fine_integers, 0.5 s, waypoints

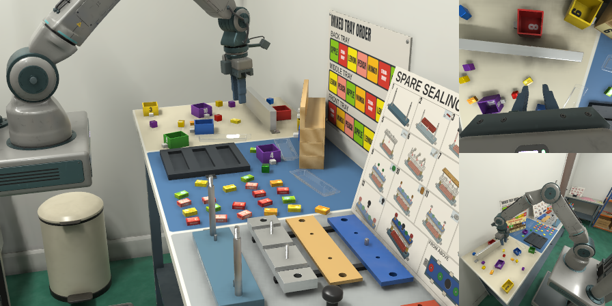R 601 177 82, 4 0 -100, 19 -98 1, 29. Base. Camera 206 -1472 558, 20 91 -36, 97 -22 -3
60084,17744,8152,31242,2959,702,2850,0,0,0

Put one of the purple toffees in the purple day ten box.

62255,36195,6543,31236,3475,78,2850,1,0,3
